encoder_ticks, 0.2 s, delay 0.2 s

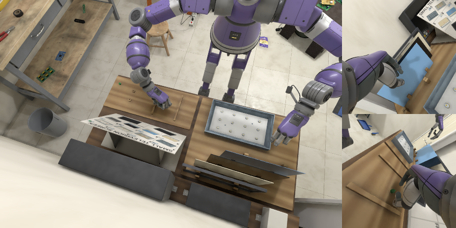R joints 47 67 -44 97 104 -51 -85, 452 -275 887, 31 3 -95, 6 100 5, 11, tips 17 28 106, 18 66 108, 7 44 74, -10 40 66. L joints 59 71 -39 119 53 -49 21, 524 264 1062, 34 1 -94, -86 41 -31, 15, tips 15 -32 125, 23 -62 125, 6 -61 125, -10 -40 66. Torso joints 482. Camera 836 -28 1853, -34 -18 -92, -31 95 -7
2584,2807,1545,3152,3232,1473,1077,11,17,28,106,18,66,108,7,44,74,-10,40,66,2722,2860,1602,3408,2648,1493,2288,15,15,-32,125,23,-62,125,6,-61,125,-10,-40,66,482

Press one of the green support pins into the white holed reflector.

2567,2780,1540,3118,3226,1487,1046,11,17,28,106,18,66,108,6,44,74,-10,40,66,2723,2860,1602,3408,2648,1493,2288,14,15,-32,125,23,-62,125,6,-61,125,-10,-40,67,482
